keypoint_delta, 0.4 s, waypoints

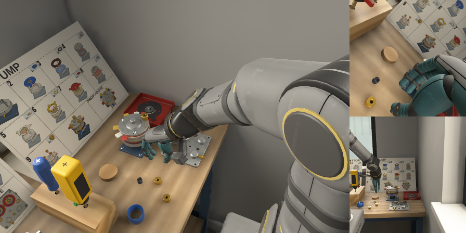R -56 528 410, 1 100 0, -88 1 48, 25, tips 12 21 104, 20 58 105, 5 58 105. Base. Camera 638, -2 69 72, 100 3 0

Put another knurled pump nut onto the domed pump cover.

R518561446497501531498501468t500500500i500500500m500500500 B500500500
